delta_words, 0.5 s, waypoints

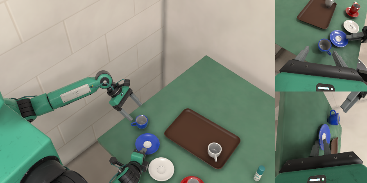R -34 1304 722, 29 49 82, 16 -87 46, 16. L -72 1245 909, 61 72 -32, -46 0 -89, 84. Camera 1326, -4 77 63, 100 5 0

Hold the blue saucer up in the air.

R down 1 away 1 L right 5 down 2 near 13 cw 9
